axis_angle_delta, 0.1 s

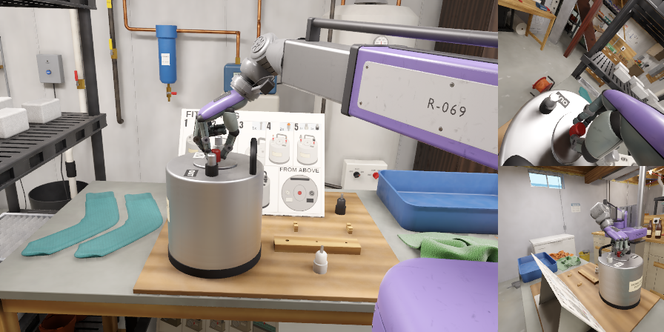R 550 452 252, -1 -1 -100, -16 99 0, 14, tips 14 32 122, 24 60 122, 7 62 123, -8 30 75, -17 31 67. Base. Camera -218 324 490, 94 7 -32, 8 -100 3

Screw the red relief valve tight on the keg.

position: 0.0 -0.1 0.1; rotation: -0.01 -0.01 -1.00 28.0; gripper: 0.0; thumb: 0.3 1.6 -0.6; index: -0.2 -0.7 -0.2; middle: -0.1 -0.9 -0.4; ring: 0.0 -0.1 -0.4; little: 0.1 -0.1 -0.4
base: 0.0 0.0 0.0
